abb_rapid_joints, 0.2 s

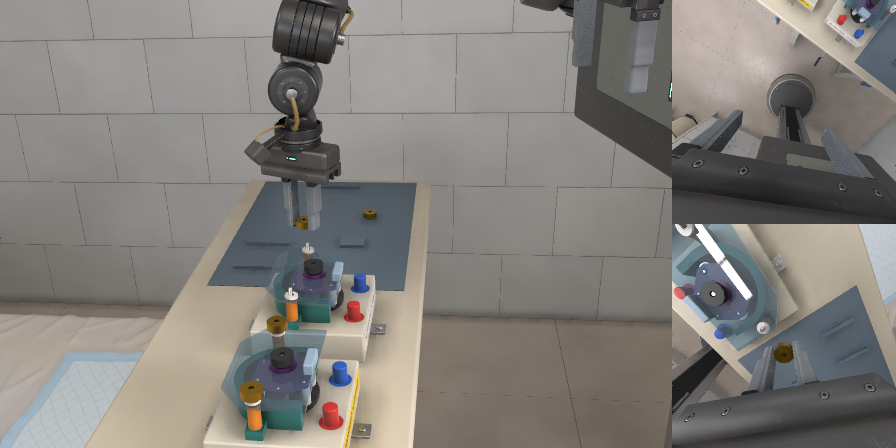R joints 107 16 -125 92 -59 15 -66, 560 -166 124, 1 0 -100, 78 -62 1, 25. L joints 144 27 -83 143 -60 51 -135, 255 142 403, 0 0 -100, 0 -100 0, 110. Torso joints 825. Base. Camera 684 932 623, -14 -90 -42, -98 18 -4
T_ROB_R: MoveAbsJ [106.9,15.7,-125.2,92.2,-59.0,14.7,-66.1], vmax, fine, tool0;
T_ROB_R: g_MoveTo 24.7;
T_ROB_L: MoveAbsJ [143.8,27.1,-82.7,143.5,-59.6,51.4,-135.4], vmax, fine, tool0;
T_ROB_L: g_MoveTo 110.0;
Set_torso [825.0];
Set_base [0.0,0.0,0.0];

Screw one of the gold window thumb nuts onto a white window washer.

T_ROB_R: MoveAbsJ [107.8,13.7,-125.2,92.2,-58.6,15.7,-71.5], vmax, fine, tool0;
T_ROB_R: g_MoveTo 0.0;
T_ROB_L: MoveAbsJ [143.8,27.2,-82.7,143.5,-59.6,51.4,-135.4], vmax, fine, tool0;
